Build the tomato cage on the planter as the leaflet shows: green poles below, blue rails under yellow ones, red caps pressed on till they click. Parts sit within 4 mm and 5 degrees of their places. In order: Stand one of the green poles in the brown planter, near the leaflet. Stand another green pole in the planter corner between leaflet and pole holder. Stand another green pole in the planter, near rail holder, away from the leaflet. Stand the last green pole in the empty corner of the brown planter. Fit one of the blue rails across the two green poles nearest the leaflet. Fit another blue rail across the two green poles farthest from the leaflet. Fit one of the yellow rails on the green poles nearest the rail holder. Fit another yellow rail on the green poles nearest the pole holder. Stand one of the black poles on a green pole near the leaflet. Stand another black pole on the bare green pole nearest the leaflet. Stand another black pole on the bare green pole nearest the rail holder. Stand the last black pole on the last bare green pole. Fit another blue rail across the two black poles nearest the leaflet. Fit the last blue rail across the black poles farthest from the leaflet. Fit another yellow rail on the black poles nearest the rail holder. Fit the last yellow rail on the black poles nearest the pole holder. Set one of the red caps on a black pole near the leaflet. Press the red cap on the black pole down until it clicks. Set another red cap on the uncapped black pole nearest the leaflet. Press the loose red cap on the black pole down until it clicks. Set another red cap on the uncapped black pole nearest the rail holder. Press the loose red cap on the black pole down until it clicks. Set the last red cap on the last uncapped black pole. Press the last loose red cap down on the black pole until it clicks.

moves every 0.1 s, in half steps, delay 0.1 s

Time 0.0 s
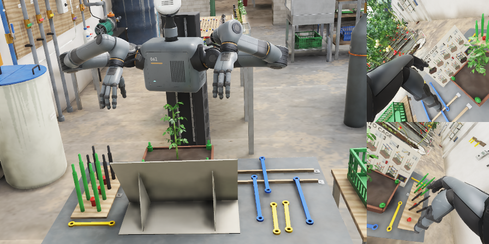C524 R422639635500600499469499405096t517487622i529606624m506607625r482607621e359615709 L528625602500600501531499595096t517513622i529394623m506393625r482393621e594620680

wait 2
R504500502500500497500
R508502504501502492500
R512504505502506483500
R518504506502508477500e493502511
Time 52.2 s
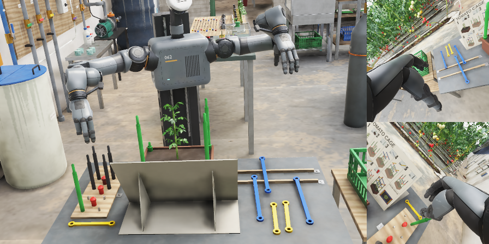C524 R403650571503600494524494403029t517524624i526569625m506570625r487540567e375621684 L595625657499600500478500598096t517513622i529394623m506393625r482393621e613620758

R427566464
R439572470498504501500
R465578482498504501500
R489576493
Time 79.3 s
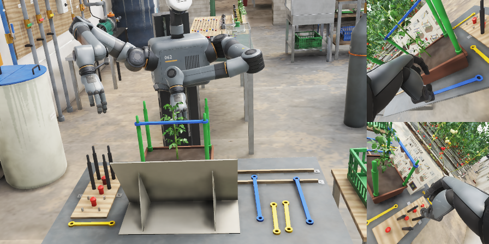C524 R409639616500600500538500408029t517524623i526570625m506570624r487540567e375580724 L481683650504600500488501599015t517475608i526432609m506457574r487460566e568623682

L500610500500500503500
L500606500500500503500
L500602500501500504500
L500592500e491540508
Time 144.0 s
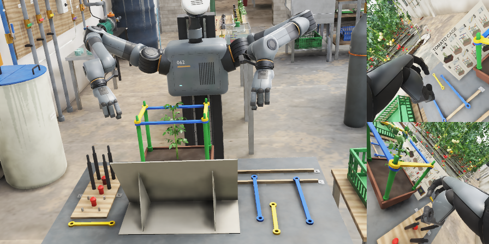C524 R418653620506600495542493409014t517525607i526568609m506544575r487540566e388592730 L558638584500600500525500597014t517475608i526432609m506456575r487459567e621586679

R453524503501534504500
R472514500501520502500
hold
R500500500
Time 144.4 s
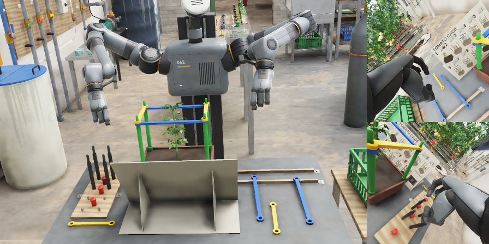C524 R409658620502600495521495402014t517525607i526568609m506544575r487540566e390590732 L558638584500600500525500597014t517475608i526432609m506456575r487459567e621586679

hold
hold
Rt500497504i500504506m500500504
Rt499488512i501516514m500505522
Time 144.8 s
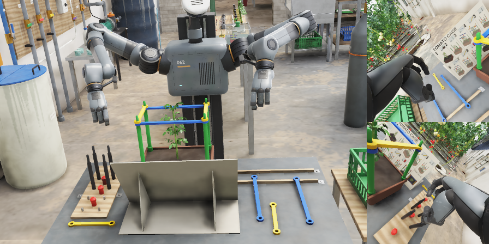C524 R409658620502600495521495402014t517525607i526568609m506544575r487540566e390590732 L558638584500600500525500597014t517475608i526432609m506456575r487459567e621586679

Rt499475516i502530515m500529543
Rt500470511i503529508m500552543
Rt501474503i502521500m500552526
Rt501485498m500537507
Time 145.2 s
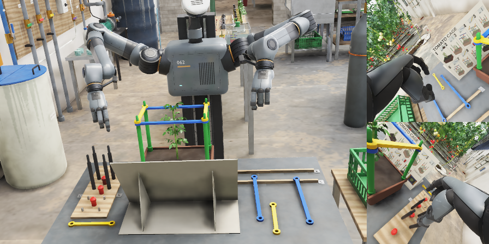C524 R409658620502600495521495402076t516497624i528600625m506580622r487540566e390590732 L558638584500600500525500597014t517475608i526432609m506456575r487459567e621586679

Rm500518500
hold
Ri500501500
R500502500t500510502i499492502m500496500
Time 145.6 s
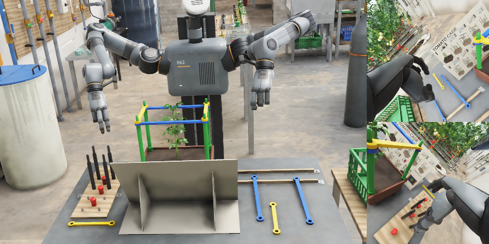C524 R409658620502600495521495402096t517487622i529606623m506606625r487540566e390590732 L558638584500600500525500597014t517475608i526432609m506456575r487459567e621586679

R499508498498494501500t500516502i499486502m500490500
R499514498498488501500t500517501i499485501m500488500
R499516498500486500500t500513500i499489500m500488500
R502516499500486500500t500512500i499490499m500488500
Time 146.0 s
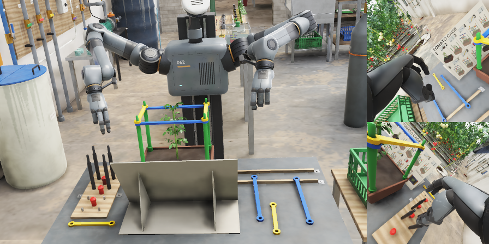C524 R408660620501600494526494404073t517504624i528591625m506596624r487540566e389590732 L558638584500600500525500597014t517475608i526432609m506456575r487459567e621586679

R500516497500486500500t500514500i499489500m500488500
R500516497500486500500t500516500i499489500m500488500
R502516499500486500500i499488500m500488500
R500516500500486500500t500502500i499490500m500488500
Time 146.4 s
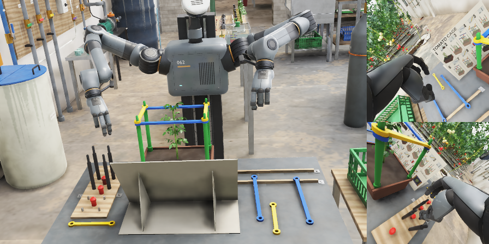C524 R408664619502600495536494407043t517520624i526578625m506581625r487540566e388592729 L558638584500600500525500597014t517475608i526432609m506456575r487459567e621586679

R500516500500486500500t500501500i499495500m500495500
R500516497500486500500t500502500i500497500m500495500
R500516497500486500500t500502500i500498500m500499500
R500516500498486501500t500509498i499494499m500494499r500500498
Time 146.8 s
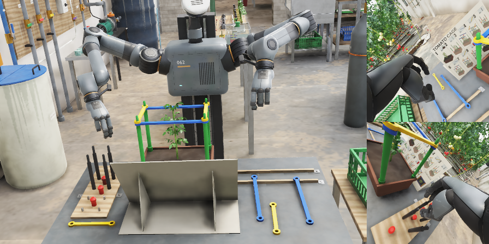C524 R408668619502600495546494411032t517523624i526570625m506572625r487540566e386593727 L558638584500600500525500597014t517475608i526432609m506456575r487459567e621586679

R500516500497486500500t500502500i500498500m500499500r500500501
R500516500499486498500t500499500i500501500m500499500r500500501
R500514497500486500500
R502516499500486500500
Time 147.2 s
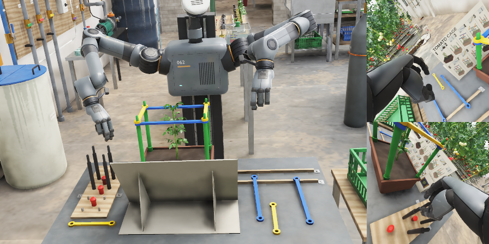C524 R408671619503600494555493417027t517525623i525568625m506570624r487540567e385595724 L558638584500600500525500597014t517475608i526432609m506456575r487459567e621586679

R500516500500486500500
R500516500500486500500
R500518500500486500500
R498522501500488500500
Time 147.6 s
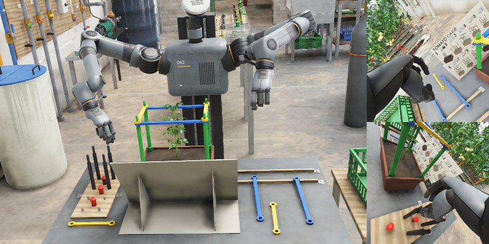C524 R408675618503600494564494423029t517524623i526569625m506570624r487540567e384596721 L558638584500600500525500597014t517475608i526432609m506456575r487459567e621586679

R498528501
R500532500
R500530500
R500528500
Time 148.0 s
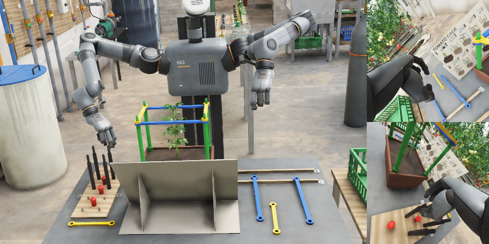C524 R408681618503600495567494426029t517524623i526569625m506570624r487540567e383598718 L558638584500600500525500597014t517475608i526432609m506456575r487459567e621586679

R500526500
R500524500
R500520500
R501518502
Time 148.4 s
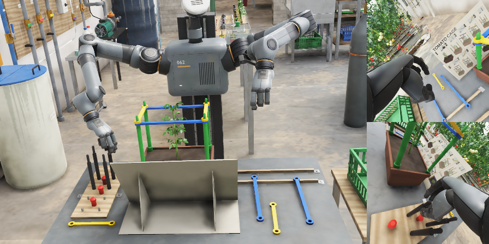C524 R408687618503600495567494426029t517524623i526569625m506570624r487540567e382599716 L558638584500600500525500597014t517475608i526432609m506456575r487459567e621586679

R501514502
R500512500
R500508500
hold
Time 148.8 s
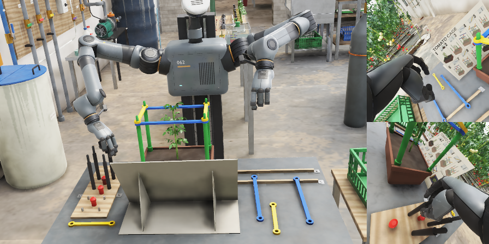C524 R408690618503600494567494426029t517524623i526569625m506570624r487540567e382600715 L558638584500600500525500597014t517475608i526432609m506456575r487459567e621586679

hold
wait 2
R498518501t500502500i500497500m500497500
R498534501t500504500i500495500m500495500
R500526500
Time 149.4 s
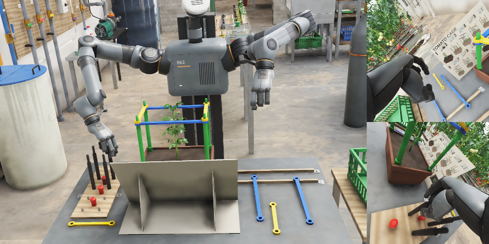C524 R408691618503600494567494426029t517524623i526569625m506569624r487540567e382601714 L558638584500600500525500597014t517475608i526432609m506456575r487459567e621586679

R500510500t500504500i500495500m500495500
Rt500503500i500495500m500495500
Rt500503500i500495500m500495500
Rt500503500i499495500m500495500
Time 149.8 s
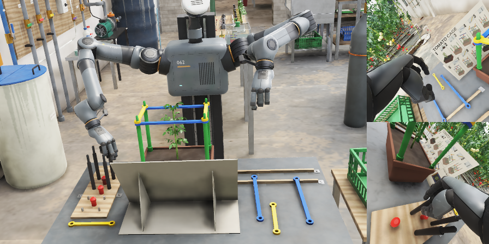C524 R408695618503600495567494426018t517529623i525563625m506563624r487540567e381602712 L558638584500600500525500597014t517475608i526432609m506456575r487459567e621586679

Rt500504500i499495500m500495500
Ri499494500m500495500
Rt500499500i499494500m500495500
Rt501511497i500494498m500496498r500500499
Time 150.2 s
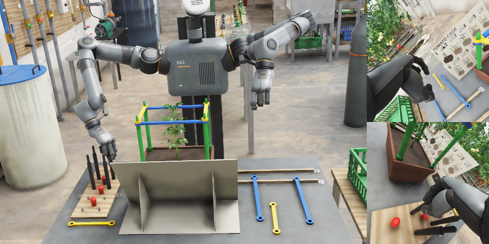C524 R408695618503600494567494426010t517531624i524557625m506557625r487540567e381602713 L558639584500600500525500597014t517475608i526432609m506456575r487459567e621586679

R500498500t502524491i499490495m500491495r500500497
R500490500t504534485i499487493m500488492
R500478500t503526489i499488494m500489493r500500497
R500466500m500489494r500500497
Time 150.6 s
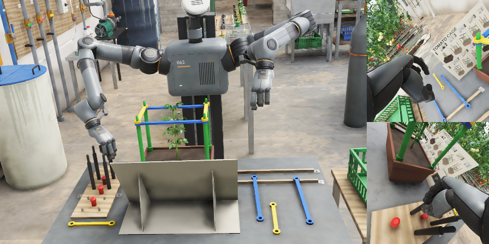C524 R408694618503600494567494426006t517534623i524556625m506556624r487540564e381601713 L558639584500600500525500597014t517475608i526432609m506456575r487459567e621586679

R500462500t503524490r500500497
R500474500i499486494m500487493r500500497
hold
Rt503525489r500500497
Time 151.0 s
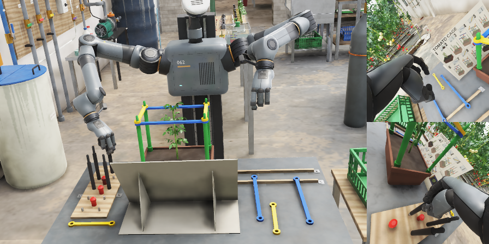C524 R408687619503600494567494426006t517534622i524556624m506557624r487541561e382599716 L558638584500600500525500597014t517475608i526432609m506456575r487459567e621586679

Rt503526489i499485494
R500498500t503527489m500486493r500501498
R500480500500502500500t503527488i499485493
R500458500500504500500r500501499
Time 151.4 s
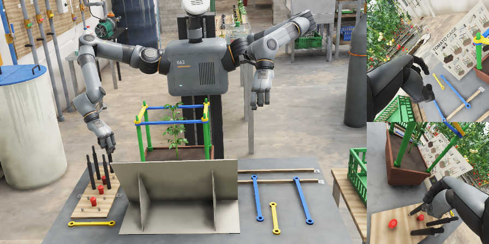C524 R408687618503600495567494426006t517534622i524556625m506557624r487541558e382599716 L558639584500600500525500597014t517475608i526432609m506456575r487459567e621586679

R500436500500506500500
R503418500500506500500
R504404499500508500500m500486492r500501499
R504396499502510499500
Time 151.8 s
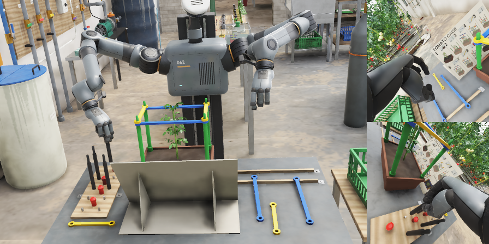C524 R409671618503600494563494423005t517535622i524556624m506557624r487542557e384596721 L558638584500600500525500597014t517475608i526432609m506456575r487459567e621586679

R506392501502510499500e509494529
R509390498500510500500
R512392498500510500500
R519394498502508499500
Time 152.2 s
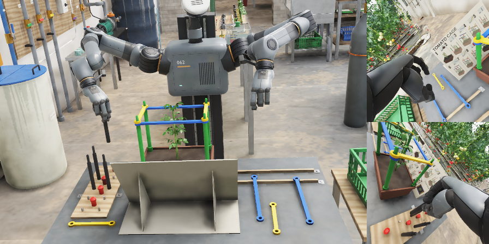C524 R410648618503600494557493418005t517534622i524556624m506557624r486543556e386594728 L558638584500600500525500597014t517475608i526432609m506456575r487459567e621586679

R530398496502508499500
R545402492500510500500
R563418485500510500500
R580432478500510500500
